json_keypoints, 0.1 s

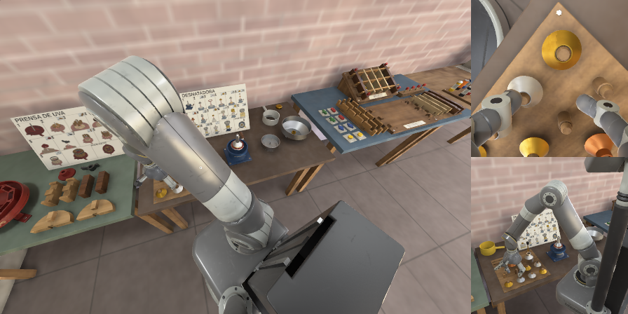R 506 130 78, 3 0 -100, 97 25 2, 62, tips 0 -43 176, 30 123 159, 0 42 178, -30 125 157. Base. Camera -4 108 792, 45 -39 -80, -65 -76 0
{"arm": {"points": [503.2, 130.4, 198.1, 466.6, 120.4, 77.1, 545.9, 140.4, 79.1], "thumb": [0.0, -43.5, 175.7], "index": [30.3, 122.7, 158.9], "middle": [0.0, 41.6, 178.2], "ring": [-30.3, 124.5, 156.9]}, "base": [0.0, 0.0, 0.000]}

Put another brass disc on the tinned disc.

{"arm": {"points": [507.2, 167.0, 193.0, 470.8, 157.5, 71.8, 550.6, 177.9, 74.3], "thumb": [0.0, -43.8, 175.8], "index": [30.3, 124.9, 157.3], "middle": [0.0, 42.0, 178.3], "ring": [-30.3, 124.3, 157.2]}, "base": [0.1, 0.0, 0.000]}
